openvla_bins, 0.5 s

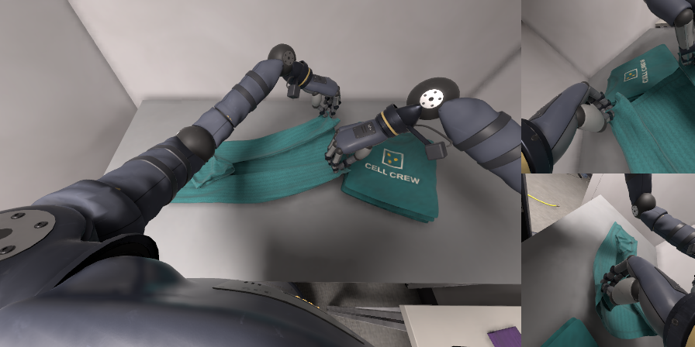R 210 -19 517, 1 54 84, -100 0 1, 0, tips 17 48 121, 23 57 126, 4 55 125, -13 50 121, -27 52 110. L 208 -191 627, 28 52 81, -96 14 24, 0, tips 18 -47 121, 20 -59 126, 4 -55 124, -13 -50 121, -27 -52 109. Base. Head 17 57. Camera 602, 0 -54 -84

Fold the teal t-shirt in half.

156 120 114 128 128 128 0 128 128 128 128 128 128 128 128 128 128 128 128 128 128 128 155 119 114 127 137 122 0 128 128 128 128 128 128 128 128 128 128 128 128 128 128 128 128 128 128 128 128
